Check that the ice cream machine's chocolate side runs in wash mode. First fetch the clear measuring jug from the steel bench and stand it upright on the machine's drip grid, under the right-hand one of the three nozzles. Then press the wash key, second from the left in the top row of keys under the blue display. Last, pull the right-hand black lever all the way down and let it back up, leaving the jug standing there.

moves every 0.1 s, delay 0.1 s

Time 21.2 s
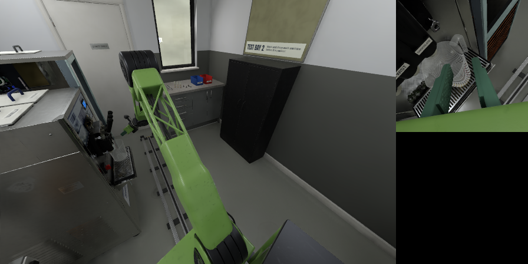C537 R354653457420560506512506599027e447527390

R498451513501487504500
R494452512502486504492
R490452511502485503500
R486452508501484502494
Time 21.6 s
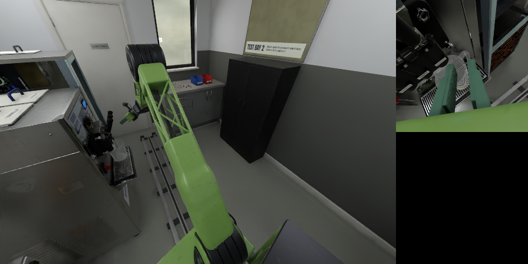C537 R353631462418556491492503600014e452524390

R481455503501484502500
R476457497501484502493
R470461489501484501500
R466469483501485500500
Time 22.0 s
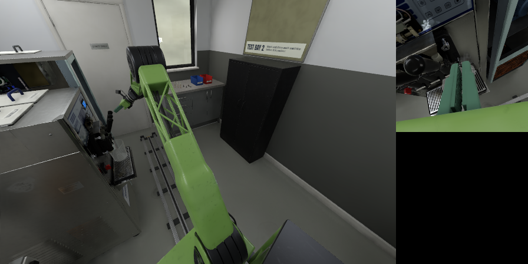C537 R344611462422555472467501595000e448528391

R462481477501488501500
R460492474500491501500
R463506478
R470515484
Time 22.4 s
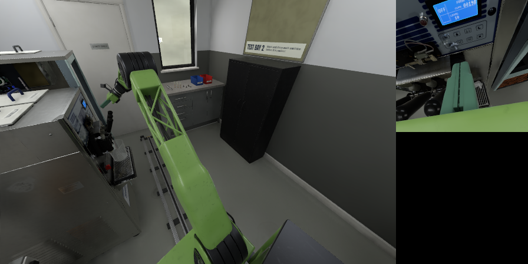C537 R328604453427556460452500588000e437533389

R478512488500499501500
R485508491
R492505496
hold
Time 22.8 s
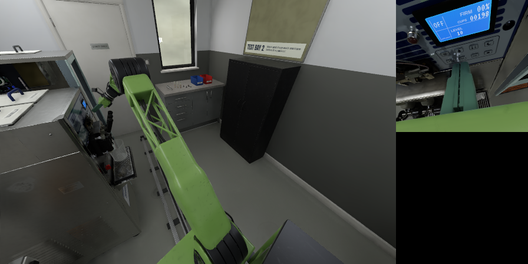C537 R319610448427556459451500587000e432536388

hold
hold
R500500499
R498500499500501499500
R497501498
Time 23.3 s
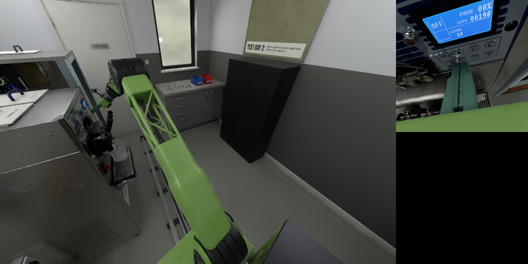C537 R319610448427556460452500587000e432536388

R496501498
R496500499
R496500498
R496501498
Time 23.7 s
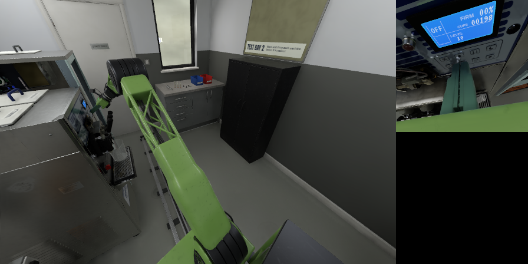C537 R317610447427556460452501588000e431536388

R496500498
R496500497
R496500497
R496500498
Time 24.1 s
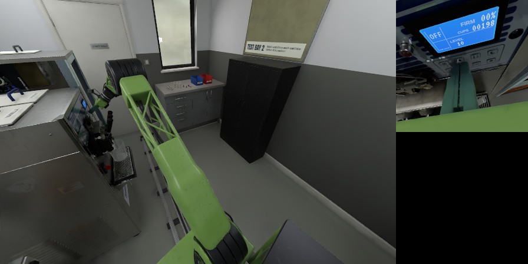C537 R315610446427556460452501588000e430536387

R496500498
R496500497
R495500497
R500500500
R500500500
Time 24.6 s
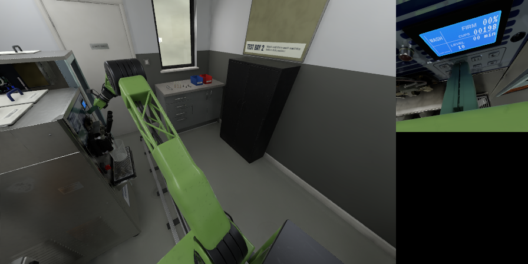C537 R314610445428556460452501588000e430536387

hold
hold
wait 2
R505500502
R512498506
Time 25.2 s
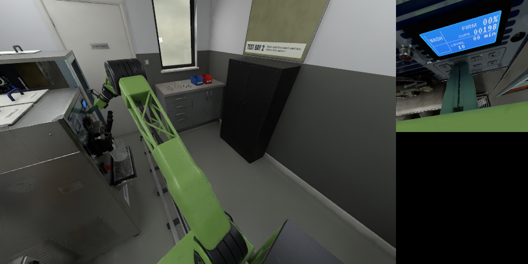C537 R315610446427556460452501588000e431536387

R518490509
R520482511
R517478509
R511480507
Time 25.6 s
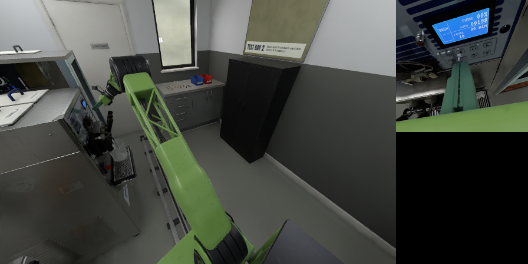C537 R323603450427556460452501588000e436533388

R506487503
hold
R500500500
hold
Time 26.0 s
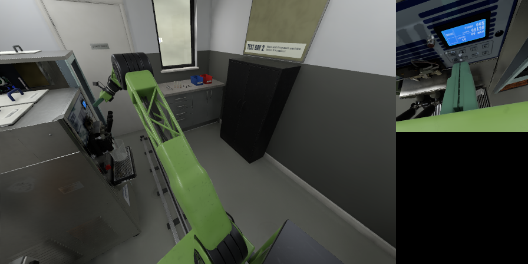C537 R325600451427556460452501588000e437531388

hold
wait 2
R501500501
hold
hold
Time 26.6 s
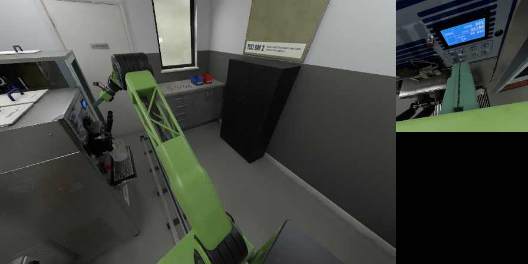C537 R325600451427556460452501588000e437532388

hold
R505495503500500500520
R512490506500500500530
R523486509502500498500
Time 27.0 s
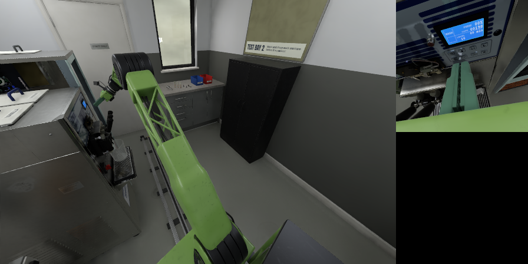C537 R328598452427556460452501588012e439530388

R530486509503500495528
R537487506505500491500
R539492503507500487507
R536500498508500485500
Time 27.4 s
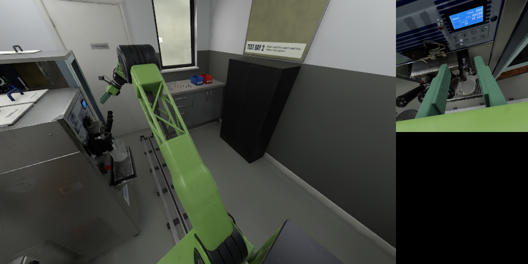C537 R343593455435568465452500588046e447522385

R530508494509500484500
R524517491509500485500
R517525488508500486500
R504531488506500490500
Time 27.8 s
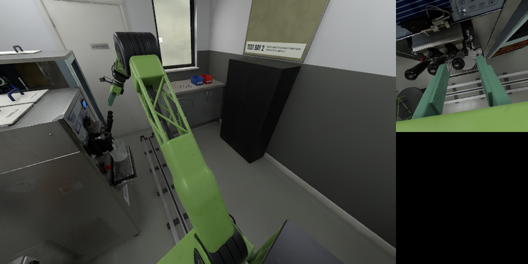C537 R354599452451584475453499588046e449515377

R492531489503499495500
R489527492
R490521495500500499500
R492515495
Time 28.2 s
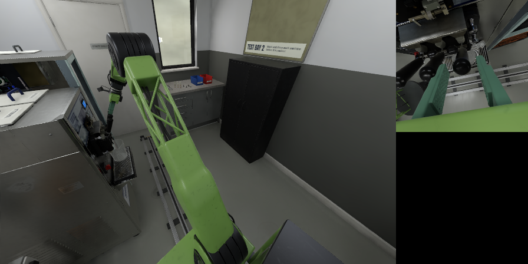C537 R350611448455586476452500588046e444517377

R493513496
R496509498
hold
hold
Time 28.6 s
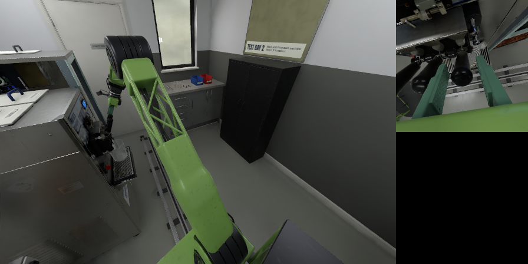C537 R348615447456586476452500588046e443519377

R500500500500500500460
R500500500500500500460
R500500500500500500460
R500500500500500500464
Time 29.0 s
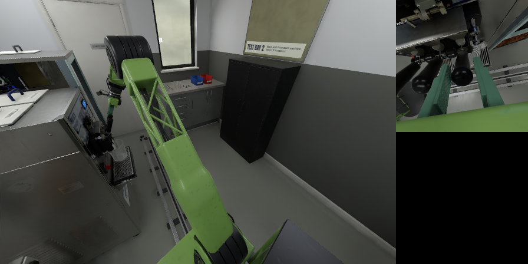C537 R348615447456586476452499588029e443519377

hold
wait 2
R502501501
R505502502499500501500
R508505504498500504500
